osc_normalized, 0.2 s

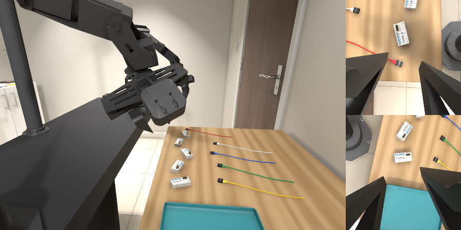R 334 -281 196, 18 44 -88, 83 42 38, 37. L 357 165 130, 17 -46 -87, -93 22 -30, 34. Camera 391 -637 337, -8 95 -32, 100 8 0

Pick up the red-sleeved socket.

[0.032, 0.048, -0.104, -0.176, -0.100, 0.315, -0.12, 0.003, 0.022, -0.071, 0.178, -0.289, -0.291, -0.03]
